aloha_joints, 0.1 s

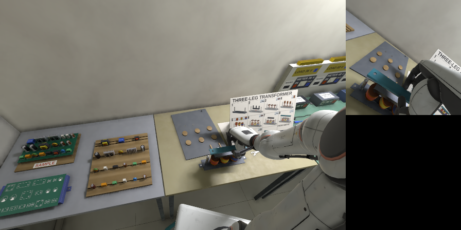R joints 18 7 141 83 27 -131, 504 -31 146, 4 0 -100, 93 38 4, 10, tips 25 44 154, 25 87 156, 9 64 90, -15 60 80, -31 59 73. Torso joints 593. Base. Camera 19 174 859, 67 15 -73, 22 -98 0
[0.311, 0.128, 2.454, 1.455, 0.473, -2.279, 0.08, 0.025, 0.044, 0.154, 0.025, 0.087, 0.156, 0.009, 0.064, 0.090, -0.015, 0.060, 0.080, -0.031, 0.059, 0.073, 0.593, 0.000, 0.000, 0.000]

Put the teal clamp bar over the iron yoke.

[0.282, 0.128, 2.468, 1.511, 0.467, -2.306, 0.00, 0.026, 0.057, 0.149, 0.027, 0.073, 0.150, 0.009, 0.064, 0.090, -0.015, 0.060, 0.080, -0.030, 0.059, 0.073, 0.593, 0.000, 0.000, 0.000]
